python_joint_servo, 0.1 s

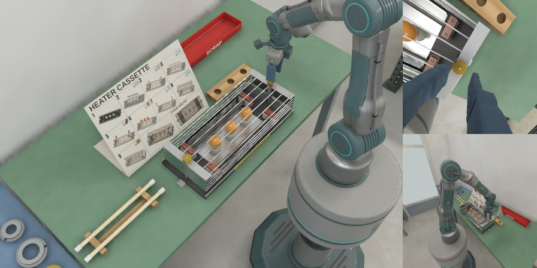R joints 14 8 127 -9 41 157, 415 -123 172, 3 -12 -99, 27 -96 12, 36. Torso joints 185. Base. Camera -171 858 1347, 41 -41 -82, -72 -69 -2
arm.servo_j([0.245, 0.138, 2.225, -0.160, 0.722, 2.740])
arm.gripper.move(0.036)
torso.move(0.185)
base.move(0.000, 0.000, 0.000)

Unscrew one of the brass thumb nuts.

arm.servo_j([0.245, 0.125, 2.216, -0.156, 0.743, 2.735])
torso.move(0.172)
